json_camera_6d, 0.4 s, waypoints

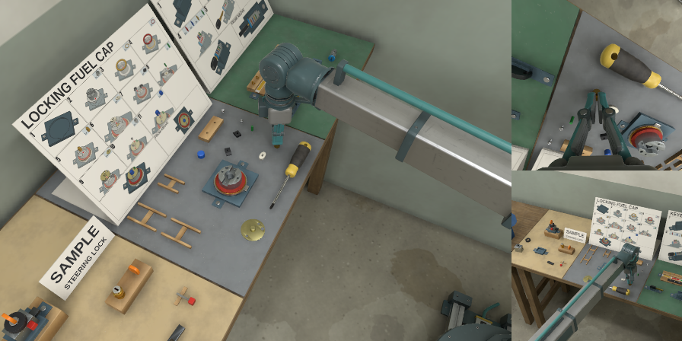R 54 -82 1033, 1 58 81, 5 81 -58, 3. Base. Camera 828, 1 -58 -81
{"arm": {"position": [0.054, -0.082, 1.033], "rotation": [0.999, -0.048, 0.027, 0.054, 0.812, -0.582], "gripper": 0.003}, "base": [0.000, 0.000, 0.000]}

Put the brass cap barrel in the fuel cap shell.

{"arm": {"position": [0.046, -0.094, 1.003], "rotation": [0.974, -0.188, 0.126, 0.227, 0.792, -0.566], "gripper": 0.000}, "base": [0.000, 0.000, 0.000]}
